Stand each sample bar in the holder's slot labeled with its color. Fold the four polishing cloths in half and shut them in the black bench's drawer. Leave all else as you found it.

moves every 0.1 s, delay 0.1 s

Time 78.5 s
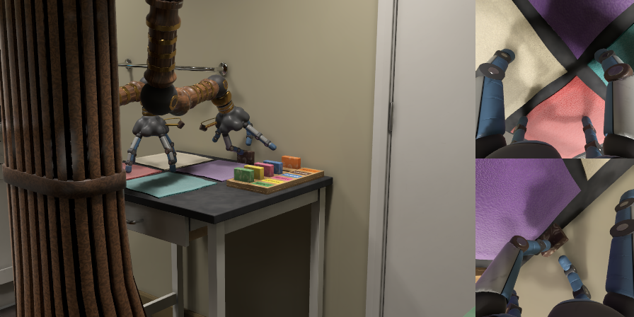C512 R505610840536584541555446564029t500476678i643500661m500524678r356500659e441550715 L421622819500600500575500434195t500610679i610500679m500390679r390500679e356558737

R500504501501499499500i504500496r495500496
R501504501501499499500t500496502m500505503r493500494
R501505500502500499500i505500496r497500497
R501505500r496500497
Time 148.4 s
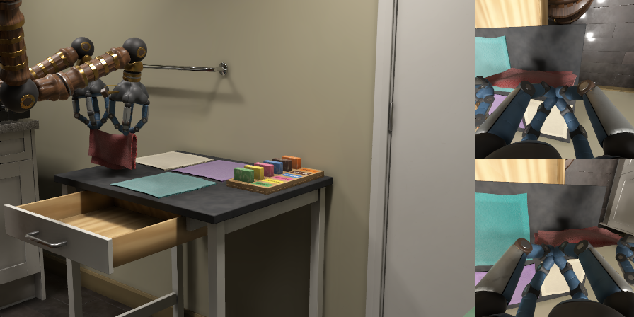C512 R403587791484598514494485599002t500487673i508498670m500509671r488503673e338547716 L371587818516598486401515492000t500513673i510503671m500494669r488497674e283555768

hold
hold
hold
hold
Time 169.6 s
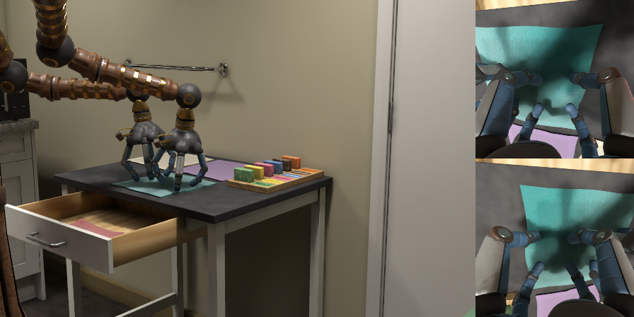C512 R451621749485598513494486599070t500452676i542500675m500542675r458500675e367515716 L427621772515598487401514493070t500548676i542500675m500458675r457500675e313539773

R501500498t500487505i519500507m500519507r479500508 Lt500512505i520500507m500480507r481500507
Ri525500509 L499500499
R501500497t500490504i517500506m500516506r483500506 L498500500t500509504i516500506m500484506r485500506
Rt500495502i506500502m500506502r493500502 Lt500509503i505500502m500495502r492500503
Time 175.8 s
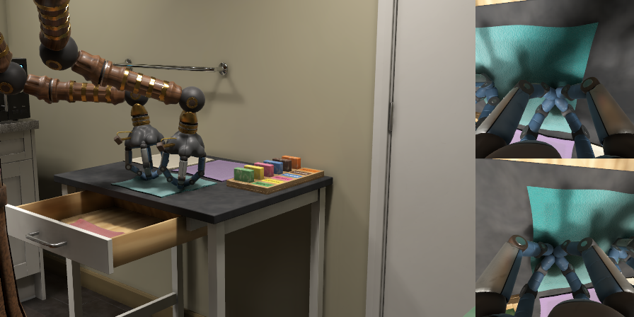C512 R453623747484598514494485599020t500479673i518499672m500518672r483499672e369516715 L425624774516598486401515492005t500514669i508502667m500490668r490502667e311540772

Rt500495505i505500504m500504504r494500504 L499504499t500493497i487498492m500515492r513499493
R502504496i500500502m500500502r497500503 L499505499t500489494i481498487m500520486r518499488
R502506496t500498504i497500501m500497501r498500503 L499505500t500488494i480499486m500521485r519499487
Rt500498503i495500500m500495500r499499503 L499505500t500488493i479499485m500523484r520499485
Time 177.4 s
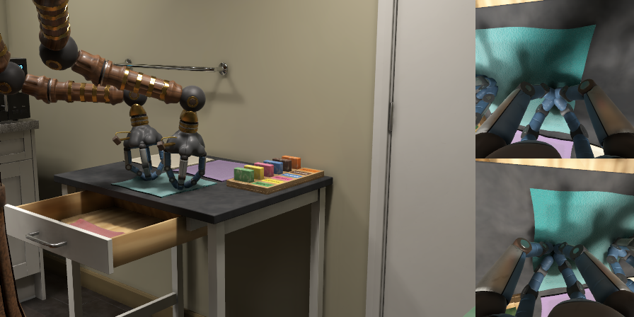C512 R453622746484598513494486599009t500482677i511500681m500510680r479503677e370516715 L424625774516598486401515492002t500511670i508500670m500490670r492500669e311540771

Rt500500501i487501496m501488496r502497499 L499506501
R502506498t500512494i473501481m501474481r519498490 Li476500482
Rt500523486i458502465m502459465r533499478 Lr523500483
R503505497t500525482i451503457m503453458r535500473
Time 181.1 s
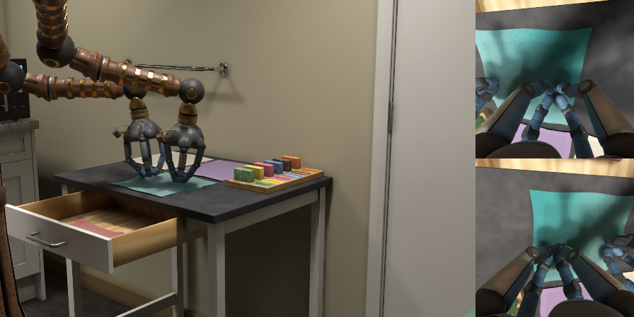C512 R453617747484598514494485599000t500491681i512501683m499509682r487499682e367515716 L424619774516598487401515492016t500519679i516500679m500483679r483500679e310539772

Rt500512492i479499487m500482488r520501488 Lt500495500i494500500m500505500r506500500
Rt500510494i482498489m500485490r517501490 Lt500495500i494500500m500506500r506500500
Rt500505497i490498494m501492495r510502495 Lt500495500i494500499m500506499r507500499
Rt500504498i491498495m501493496r508502496 Lt500494499m500507498
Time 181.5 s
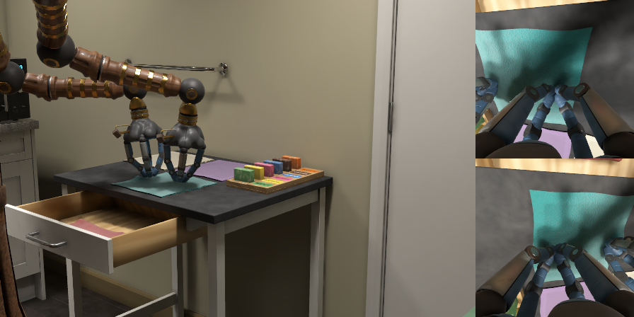C512 R453617747484598514494485599000t500492679i512501682m499509680r488499681e367515716 L424619774516598487401515492007t500514680i511500681m500487680r488500680e310539772

Rt500503498m501493496 Lt500498499i501500498m500501498r500500498
Rt500492500i502499498m501505499r497502498 Lt500505499i506500498m500495498r494500498
Rt500468503i528499500m501532502r472502501 Lt500513500i512500498m500490498r489500498
R499500499t500450502i546499499m501552502r460502500 Lt500515500i516500499m500485499r484500499
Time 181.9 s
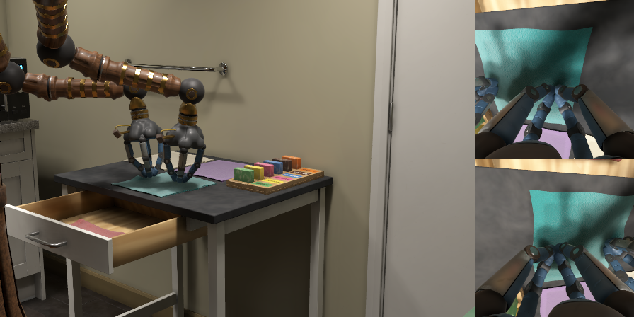C512 R453617747484598514494485599000t500490679i513501682m499510680r486500681e367515716 L424619774516598487401515492007t500514680i512500680m500487680r487500680e310539772

Rt500459499i535500498m500538499r459500499 Lt500516499i518500500m500482500r482500500
Rt500478496i526500497m500525496r473500497 Lt500516498i519500500m500481500r481500500
Rm500510497r487499498 Lt500517499i519500500m500481500r481500500
Rt500499499 Lt500517500i519500500m500481500r481500500
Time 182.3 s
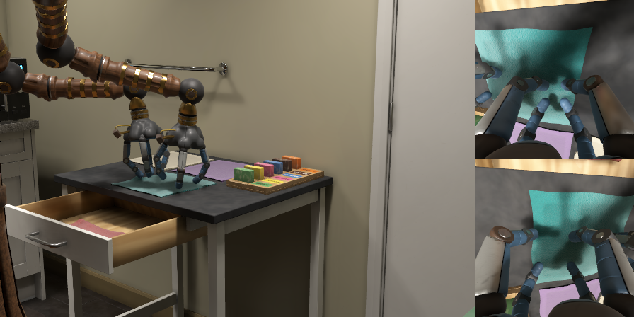C512 R452617747484598514494485599094t500441680i553500679m500555680r444501680e367515716 L424619774516598487401515492046t500534679i532500679m500468678r468500678e310539772

Lt500517500i519500500m500481500r481500500
Lt500515500i516500500m500484500r484500500
Ri499500500 Lt500509500
Rr501499500
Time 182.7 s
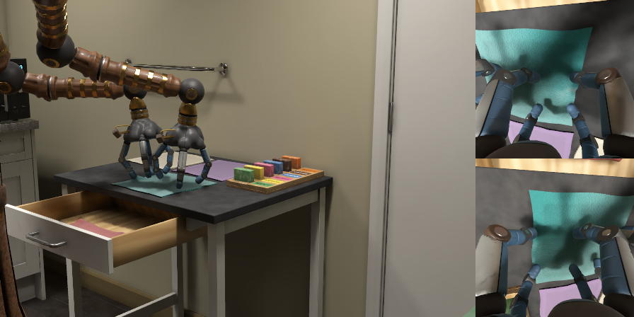C512 R452617747484598514494485599101t500440679i561500679m500560679r439501679e367515716 L424619774516598487401515492091t500556679i555500679m500445678r445500679e310539772

hold
R500499499r501500500 L500499498
L500498498
L501498498
R500499500
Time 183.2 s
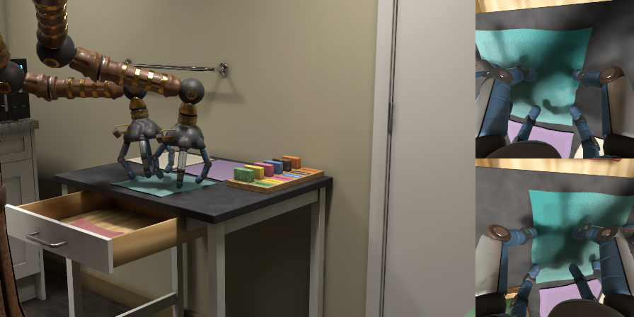C512 R452617747484598514494485599101t500440679i560500679m500560679r440500679e367515716 L424619773516598487401515492099t500560679i559500679m500441678r441500679e310539772

L501499498
R500500500
L501498498
R499500500 L501498498
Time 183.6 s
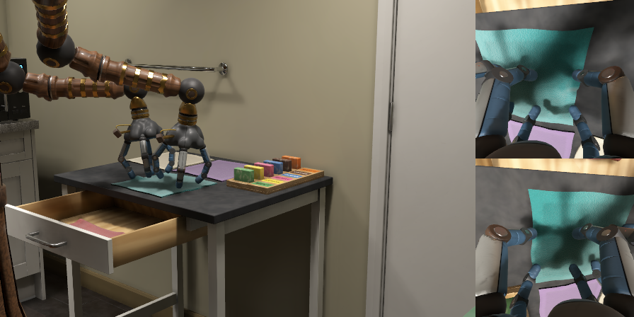C512 R452617747484598514494485599101t500440679i560500679m500560679r440500679e367515716 L425619773516598487401515492099t500560679i559500679m500441678r441500679e310539772

R499499500
L501499498
R500499500 L501498498
L501498498
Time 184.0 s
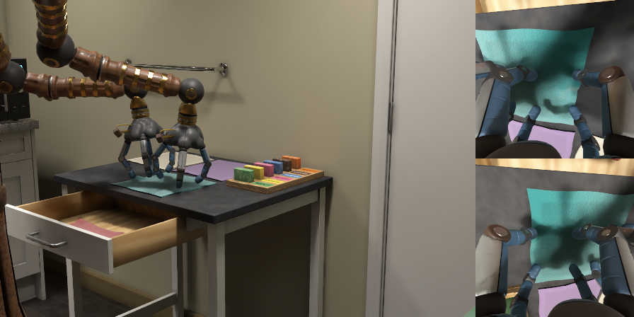C512 R452617748484598514494485599101t500440679i560500679m500560679r440500679e367515716 L425618773516598487401515492099t500560679i559500679m500441678r441500679e311539772

R500500500 L501498498
hold
R499499499 L501499498
R499499500 L501499498
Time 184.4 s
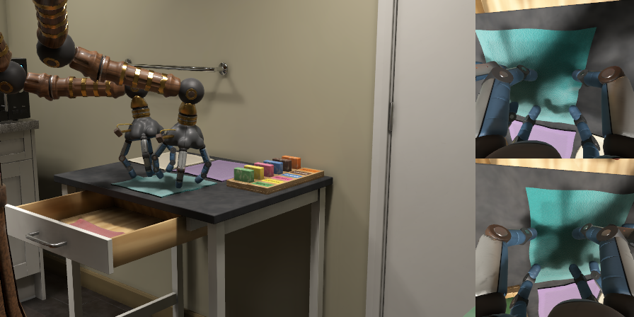C512 R452617748484598514494485599101t500440679i560500679m500560679r440500679e367515716 L426618773516598487401515492099t500560679i559500679m500441678r441500679e311539772

L501498498
L501498498
R500499500
L501499497
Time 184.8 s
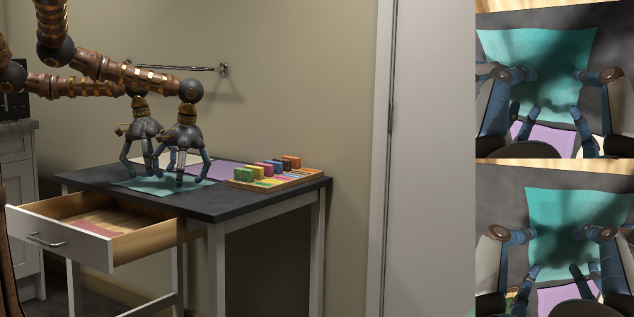C512 R452617749484598514494485599101t500440679i560500679m500560679r440500679e367514716 L426617772516598487401515492099t500560679i559500679m500441678r441500679e312539772

R499500500 L501498497
Rm500499500
hold
R500499500 L501499498
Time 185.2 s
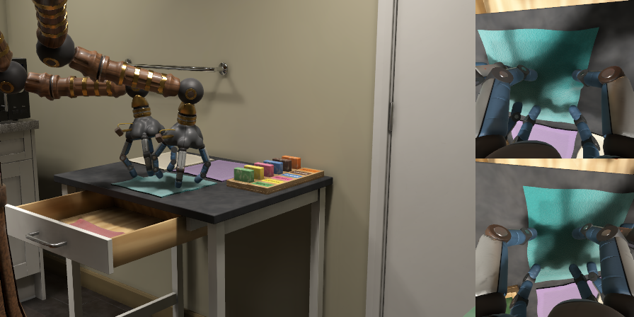C512 R452617749484598514494485599101t500440679i560500679m500560679r440500679e367514716 L427617772516598487401515492099t500560679i559500679m500441678r441500679e312539772

L501498498
L501498498
R500499499
hold
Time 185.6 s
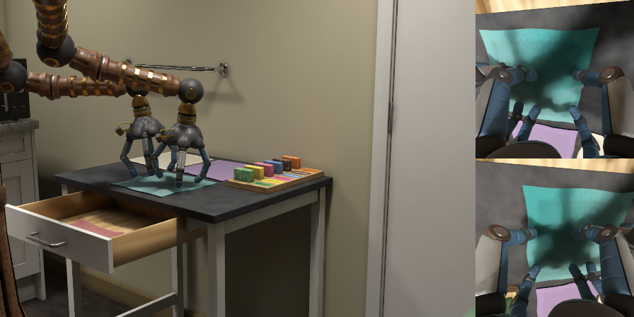C512 R452617750484598514494485599100t500440679i560500679m500560679r440500679e367514716 L427617772516598487401515492099t500560679i559500679m500441678r441500679e312539772

L500499498
R499500499
hold
R500499499
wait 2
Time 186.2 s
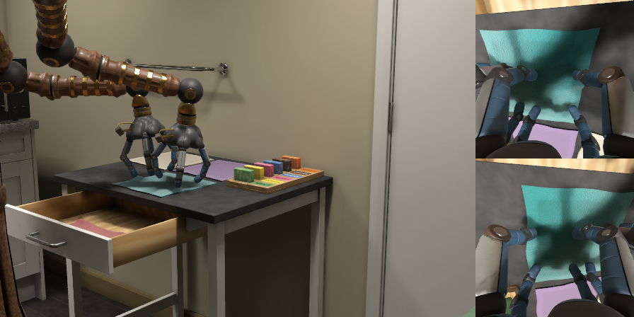C512 R451617750484598514494485599100t500440679i560500679m500560679r440500679e366514716 L427617771516598487401515492099t500560679i559500679m500441678r441500679e312539772

R500502499 L500501499
R500504499 L500503499
R500505498 L500505498
R500505499 L500506498
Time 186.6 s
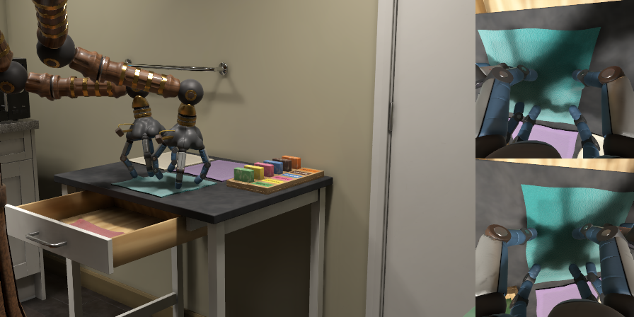C512 R452618750484598514494485599100t500440679i560500679m500560679r440500679e367515716 L427618772516598487401515492099t500560679i559500679m500441678r441500679e312539772

R500505499 L500505499
R500505499 L500504499
hold
hold
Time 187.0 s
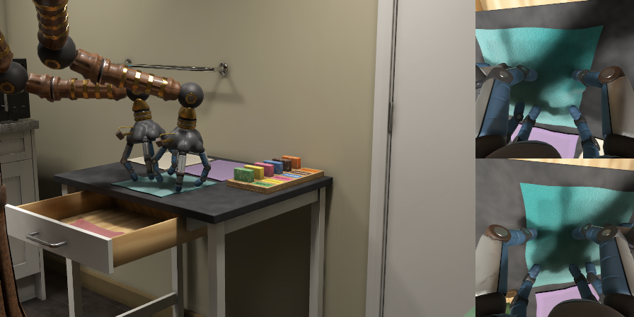C512 R452620750484598514494485599100t500440679i560500679m500560679r440500679e368516715 L427620771516598487401515492099t500560679i559500679m500441678r441500678e313540772

hold
L500500499
R500501499 L500501499
Rr500499500 L500501498
R499501499 L500501498r499500501
R499502499
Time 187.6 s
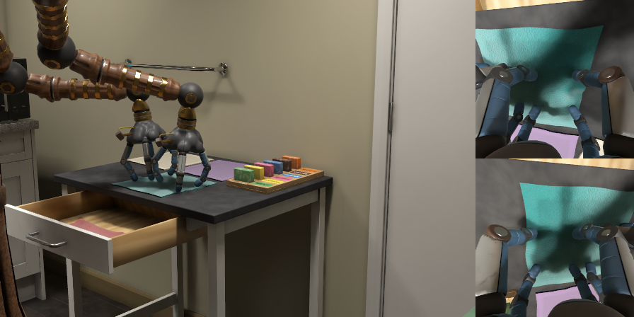C512 R452620750485598513494485599100t500440679i560500679m500560679r440500679e368516715 L427620771516598487401515492099t500559679i559500679m500441678r441500678e313540771

L500501498
L500502498
hold
Lt500501501r498500501
Rt500500501
Rt500502500i498500500m500498500r502500500 Lt500499500i499500500m500501500r500500501
R500502498t500506499i491500499m500491499r509500499 Lt500495499i493500499m500507499r507500499
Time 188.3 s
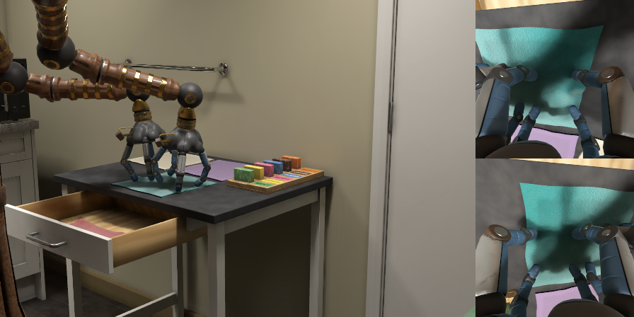C512 R451620750485598513494486599100t500440679i560500679m500560679r440500679e367516715 L427620771515598487401514492099t500559679i559500679m500441678r441500679e313540771

Rt500513497i482500496m500482496r519500496 Lt500490498i486500498m500514498r514500497
Rt500516496i479500494m500479494r523499494 Lt500488498i484500497m500515497r517501496
Rt500511498i488500497m500488497r514499497 L501501498t500492498i491500498m500509498r511501498
R500500499t500504501i497500501m500497501r504500501 L501501499t500495500i497500500m500503500r504500500
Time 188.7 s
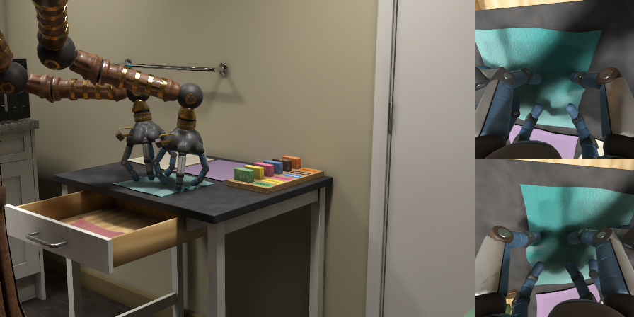C512 R451621750485598513494486599072t500452676i543500675m500543675r456500675e368516715 L427621771515598487401514492079t500552678i547500677m500453677r452500677e313540771

R500500499t500488503i517500505m500518505r482500505 L500501499i501500501m500499501r500500501
R500499498t500484503i518500504m500519504r481500504 L500499499500500500500t500499501i502500502m500498502r498500502
R500499498t500483502 Lt500498500i501500501m500499501r499500501
Rt500487502r489500502 Lt500498500i499500500m500501500
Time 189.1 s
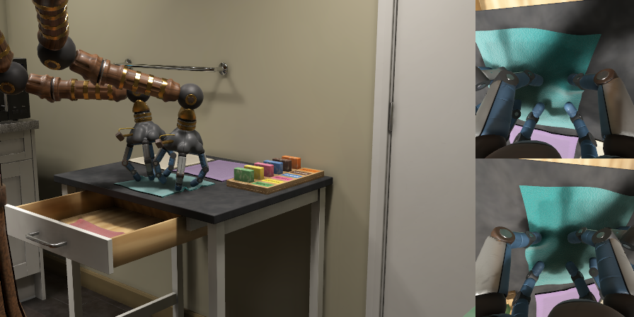C512 R451621750484598514494485599085t500448678i552500678m500552678r451500678e368516715 L427621771515598486401514492074t500548678i545500677m500454677r456500677e313540771

Rr490500501 Lm500502500r501500500
Rr491500501
Rr491500501 Li499500500
Lt500498500
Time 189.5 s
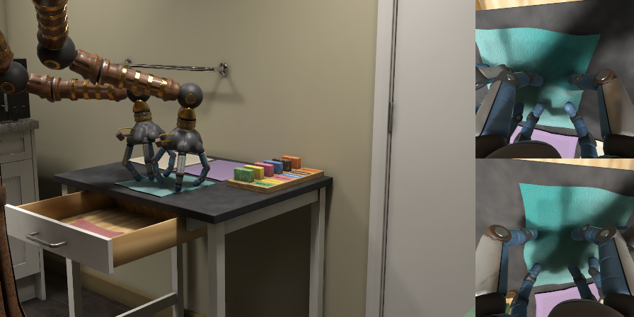C512 R451621750484598514494485599098t500441679i557500678m500558679r443500678e367516715 L427621772515598486401514492072t500547678i545500677m500456677r456500677e314540771

L500500498i500500501m500499500r500500501
Rt500495501r493500501 L500500498500500499500t500500501i502500501m500498501r498500501
R501501497 Lt500501500i504500501m500496501r496500501
Rt500496500m500499500r495500501 Lt500500501i502500501m500498501r497500501
R502501497t500501500i498500500m500497500r501500500 Lr497500501
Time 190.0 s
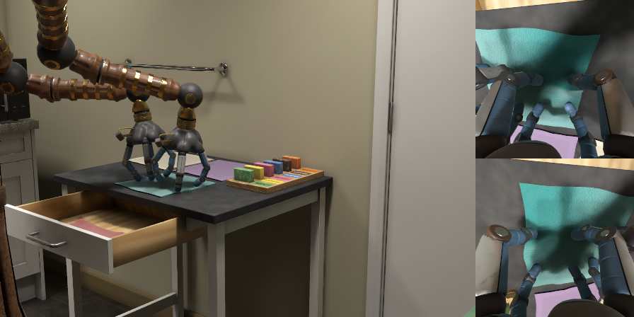C512 R451621750484598513494485599098t500440679i557500678m500558679r442500678e367516715 L427621771515598486401514492074t500547678i546500678m500454678r455500678e313540771

Rt500510498i486500497m500486497r514500497 L500501499r499500501
R502501497t500519495i474500493m500475493r526499493 Lt500496499i494500498m500505499r505500499
R502501497t500524493i468500489m500469489r533499489 L499501499t500490497i485500495m500515496r514500496
Rt500498502i508500503m500508503r493500503 L499501500t500483494i476500491m500524491r523500491
